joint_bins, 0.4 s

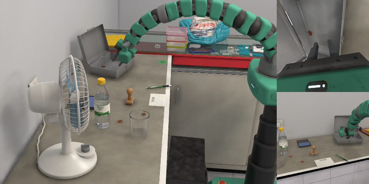R joints -5 23 12 11 -9 12 -91, 841 -155 57, 49 -11 -86, -84 19 -51, 32. Torso joints 395. Camera 554 1783 841, 8 -89 -44, -100 -9 2

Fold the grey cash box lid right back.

133 120 128 141 105 119 144 74 128
